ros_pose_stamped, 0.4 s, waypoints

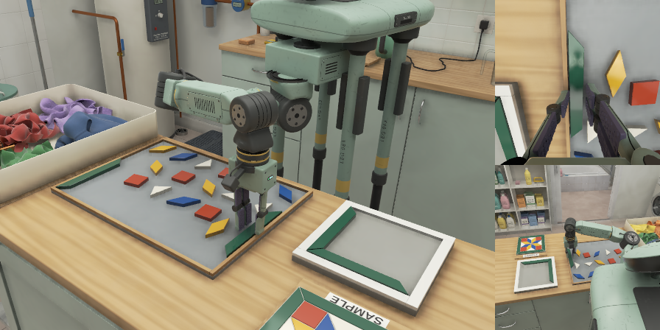R 632 265 36, 0 0 -100, 17 -99 0, 29. Base. Camera 1187 822 576, -62 -64 -46, -72 69 1
pose: {position: {x: 0.6321, y: 0.2651, z: 0.0362}, orientation: {x: 0.996, y: 0.084, z: 0.001, w: 0.000}}
gripper: {position: 0.0286}
base: {forward: 0.0000, left: 0.0000, turn_left: 0.000}

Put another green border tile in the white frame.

pose: {position: {x: 0.6351, y: 0.2442, z: 0.0358}, orientation: {x: 0.996, y: 0.085, z: 0.001, w: 0.000}}
